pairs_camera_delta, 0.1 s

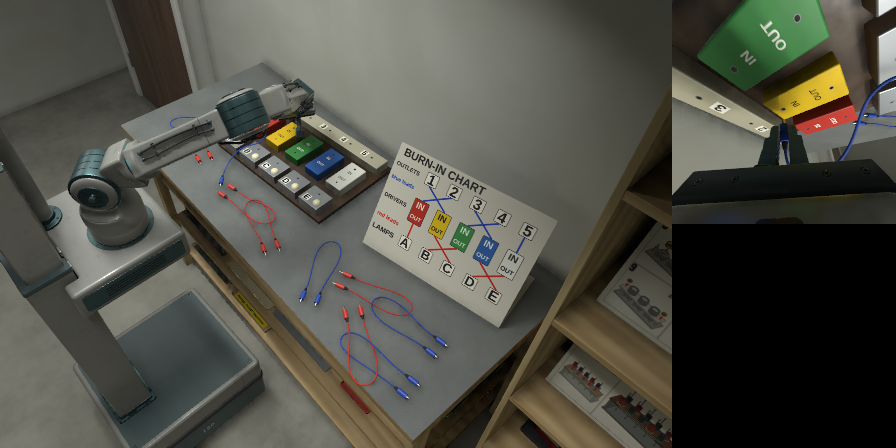R -133 -336 1709, -14 9 99, -97 19 -15, 11. Base. Camera 1164, -1 -66 -75

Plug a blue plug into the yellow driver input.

position x=-1 y=+4 z=+6 grip=-10 | base forward=+0 left=+0 turn_left=+0.0
